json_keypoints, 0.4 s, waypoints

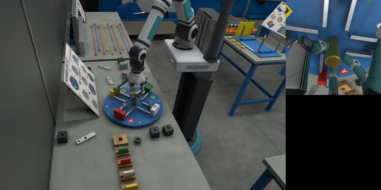R 420 306 103, 0 1 -100, -8 100 1, 39, tips 0 -27 146, 112 -37 130, 16 22 146, -17 23 147, -113 -37 129. Base. Camera 578 1226 835, -17 -76 -62, -98 16 8
{"arm": {"points": [419.1, 304.6, 223.1, 422.0, 276.5, 102.8, 417.1, 335.2, 103.4], "thumb": [0.0, -26.7, 146.5], "index": [112.0, -36.7, 129.8], "middle": [15.8, 22.3, 146.1], "ring": [-16.5, 23.0, 146.7], "little": [-112.6, -36.8, 129.4]}, "base": [0.0, 0.0, 0.000]}

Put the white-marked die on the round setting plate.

{"arm": {"points": [419.2, 302.2, 245.4, 422.3, 266.5, 125.0, 416.8, 340.1, 125.7], "thumb": [0.0, -36.2, 146.5], "index": [112.2, -36.9, 129.5], "middle": [20.9, 29.1, 146.1], "ring": [-21.4, 29.5, 146.8], "little": [-112.6, -36.9, 129.5]}}
